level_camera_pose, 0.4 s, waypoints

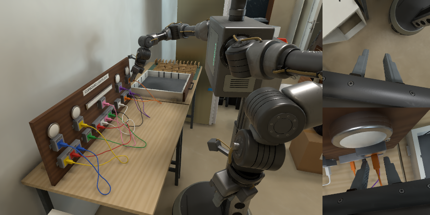R -204 558 1411, -43 90 12, 27 0 96, 32. L 160 470 364, -11 97 23, 91 0 42, 32. Base. Camera 1572, 0 49 87, 100 0 0
R449639603457590512527500596032 L540618341489597523591500542032 B500500500

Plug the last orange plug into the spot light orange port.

R483625594468594509527500596032
